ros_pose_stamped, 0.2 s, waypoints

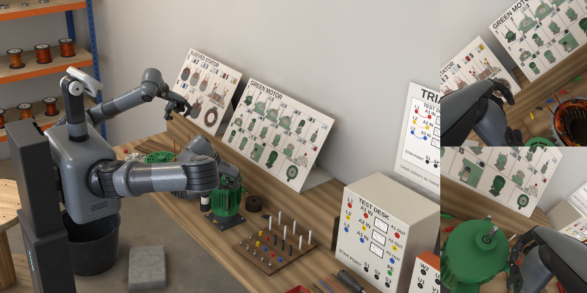R 521 -171 184, -1 -1 -100, 92 -39 0, 0, tips 16 35 108, 25 55 110, 6 45 65, -13 42 58. L 546 260 290, 0 0 -100, -99 -11 0, 28, tips 17 -16 108, 27 -78 109, 6 -44 75, -13 -40 66. Base. Camera -402 -1595 1292, 46 74 -48, 85 -53 0
right_pose: {position: {x: 0.5213, y: -0.1707, z: 0.1839}, orientation: {x: 0.835, y: 0.550, z: -0.004, w: 0.001}}
right_gripper: {position: 0.0000}
right_thumb: {thumb_x: 0.0163, thumb_y: 0.0355, thumb_z: 0.1082}
right_index: {index_x: 0.0246, index_y: 0.0551, index_z: 0.1095}
right_middle: {middle_x: 0.0056, middle_y: 0.0448, middle_z: 0.0655}
right_ring: {ring_x: -0.0134, ring_y: 0.0421, ring_z: 0.0585}
left_pose: {position: {x: 0.5456, y: 0.2598, z: 0.2895}, orientation: {x: 0.744, y: -0.668, z: -0.002, w: 0.002}}
left_gripper: {position: 0.0284}
left_thumb: {thumb_x: 0.0169, thumb_y: -0.0157, thumb_z: 0.1077}
left_index: {index_x: 0.0268, index_y: -0.0775, index_z: 0.1094}
left_middle: {middle_x: 0.0056, middle_y: -0.0437, middle_z: 0.0746}
left_ring: {ring_x: -0.0131, ring_y: -0.0405, ring_z: 0.0663}
base: {forward: 0.0000, left: 0.0000, turn_left: 0.000}

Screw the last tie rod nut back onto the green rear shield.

right_pose: {position: {x: 0.5223, y: -0.1712, z: 0.1828}, orientation: {x: 0.877, y: 0.480, z: -0.006, w: 0.002}}
right_thumb: {thumb_x: 0.0213, thumb_y: 0.0555, thumb_z: 0.0962}
right_index: {index_x: 0.0236, index_y: 0.0371, index_z: 0.0956}
right_middle: {middle_x: 0.0056, middle_y: 0.0449, middle_z: 0.0653}
right_ring: {ring_x: -0.0134, ring_y: 0.0421, ring_z: 0.0584}
left_pose: {position: {x: 0.5462, y: 0.2597, z: 0.2892}, orientation: {x: 0.744, y: -0.668, z: -0.002, w: 0.002}}
left_gripper: {position: 0.0286}
left_thumb: {thumb_x: 0.0170, thumb_y: -0.0157, thumb_z: 0.1077}
left_index: {index_x: 0.0269, index_y: -0.0779, index_z: 0.1093}
left_middle: {middle_x: 0.0056, middle_y: -0.0439, middle_z: 0.0744}
left_ring: {ring_x: -0.0133, ring_y: -0.0406, ring_z: 0.0660}
base: {forward: 0.0001, left: 0.0000, turn_left: 0.000}
